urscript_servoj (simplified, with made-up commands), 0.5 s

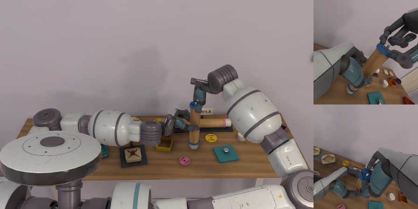R joints -29 97 92 115 94 -73 39, 657 -404 243, 2 26 -97, 100 0 2, 28, tips 24 26 134, 24 91 136, 9 56 79. L joints 122 5 -88 110 20 -68 150, 656 -399 142, 17 -88 -45, -98 -18 -2, 36, tips 23 -29 153, 34 -85 154, 9 -86 154. Torso joints 275. Camera -388 -297 1015, 81 5 -59, 3 -100 -3
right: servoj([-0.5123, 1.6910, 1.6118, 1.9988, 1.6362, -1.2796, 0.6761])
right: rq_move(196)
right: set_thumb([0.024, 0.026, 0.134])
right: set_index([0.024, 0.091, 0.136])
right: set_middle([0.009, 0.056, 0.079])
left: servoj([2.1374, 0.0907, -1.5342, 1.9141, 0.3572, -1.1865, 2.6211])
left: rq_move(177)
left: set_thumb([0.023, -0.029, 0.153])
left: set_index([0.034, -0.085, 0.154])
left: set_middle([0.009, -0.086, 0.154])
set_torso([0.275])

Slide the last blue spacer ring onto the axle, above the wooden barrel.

right: servoj([-0.5139, 1.6921, 1.6101, 1.9966, 1.6373, -1.2804, 0.6753])
right: rq_move(189)
right: set_thumb([0.025, 0.023, 0.134])
right: set_index([0.025, 0.093, 0.136])
left: servoj([2.1356, 0.0897, -1.5364, 1.9103, 0.3595, -1.1841, 2.6197])
left: rq_move(209)
left: set_thumb([0.023, -0.066, 0.141])
left: set_index([0.031, -0.067, 0.149])
left: set_middle([0.008, -0.066, 0.147])
